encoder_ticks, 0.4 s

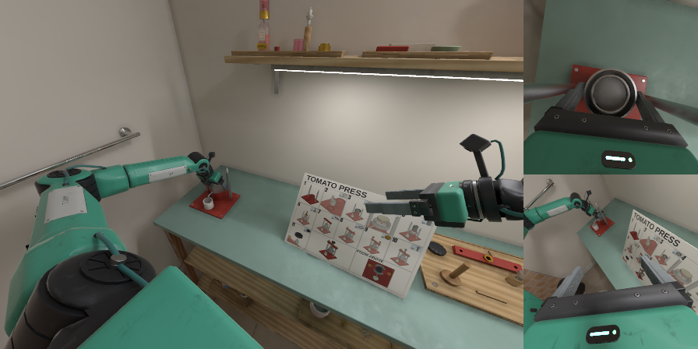R joints 56 24 -30 119 -96 87 12, 510 -15 385, 13 81 -58, 91 -33 -25, 110. L joints 44 82 -58 89 -104 52 19, 581 634 85, 42 6 -91, 15 -99 1, 96. Torso joints 631. Base. Camera 128 51 658, 67 45 -58, 56 -83 0
2689,2320,1708,3405,954,3034,2187,110,2554,2975,1385,3066,862,2643,2268,96,631,0,0,2048

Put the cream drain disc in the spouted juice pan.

2689,2320,1708,3406,954,3034,2187,110,2577,3008,1409,3103,883,2690,2268,96,631,0,0,2048
